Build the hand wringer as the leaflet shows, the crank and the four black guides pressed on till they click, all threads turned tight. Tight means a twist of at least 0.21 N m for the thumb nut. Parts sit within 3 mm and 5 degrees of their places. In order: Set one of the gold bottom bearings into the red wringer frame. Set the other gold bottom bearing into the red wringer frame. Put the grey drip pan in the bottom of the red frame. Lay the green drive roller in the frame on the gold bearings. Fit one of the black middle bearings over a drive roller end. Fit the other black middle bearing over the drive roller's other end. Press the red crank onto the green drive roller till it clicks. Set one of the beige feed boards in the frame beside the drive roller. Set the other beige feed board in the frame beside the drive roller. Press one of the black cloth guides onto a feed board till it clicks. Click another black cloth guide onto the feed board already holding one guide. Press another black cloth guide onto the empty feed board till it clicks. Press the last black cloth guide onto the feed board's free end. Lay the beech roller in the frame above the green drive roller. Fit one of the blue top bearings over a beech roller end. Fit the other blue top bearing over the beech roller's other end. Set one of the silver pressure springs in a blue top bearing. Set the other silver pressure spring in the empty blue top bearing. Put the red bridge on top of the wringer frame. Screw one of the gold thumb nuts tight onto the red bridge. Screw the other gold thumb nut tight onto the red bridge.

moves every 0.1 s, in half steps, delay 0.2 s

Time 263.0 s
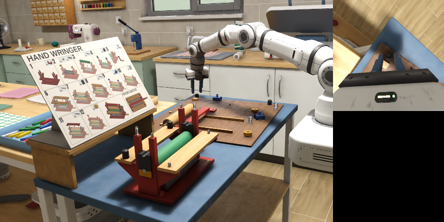C517 R530624708497598520598499518031e582542620

R502508499
hold
R500498500500500500469
hold
hold
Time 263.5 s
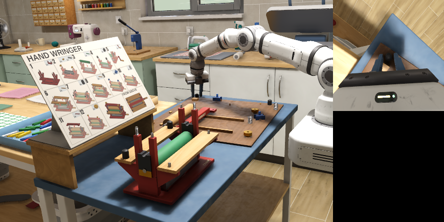C517 R530628708497598520598499518031e581545621

hold
hold
hold
hold
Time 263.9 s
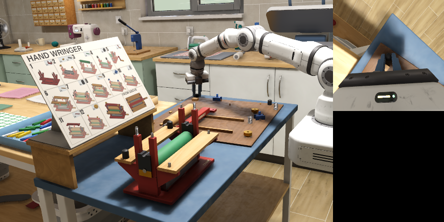C517 R530628708497598520598499518018e581545621

hold
R501474497
R501448490
R499426462
R499428429500498500500
R497438397500492500500
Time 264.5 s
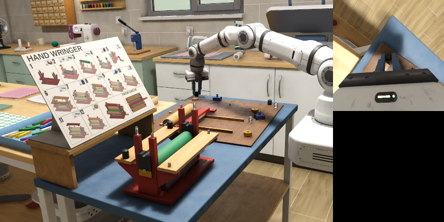C517 R530623707497598520598499518018e582541620

R497456375499488498500
R496470366499482498500
R494478363497478499500
R496480362497474499500
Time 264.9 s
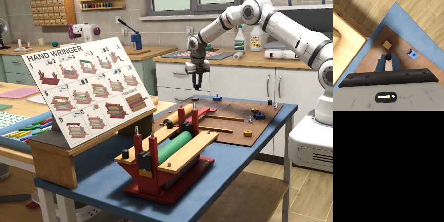C517 R529611688496598521597499523018e584515608

R496480362499470498500
R496480362499464498500
R495480360497462499500
R494480363497460499500
